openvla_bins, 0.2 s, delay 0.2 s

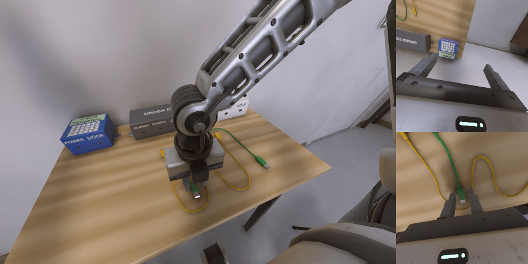R -7 127 331, 0 77 64, 96 -19 22, 30. L -406 -171 176, 0 76 65, -93 24 -28, 110. Base. Head -22 40. Camera 336, 0 -76 -64

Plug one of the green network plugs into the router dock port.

128 131 130 128 128 128 70 128 128 128 128 128 128 255 128 128 128 128 128
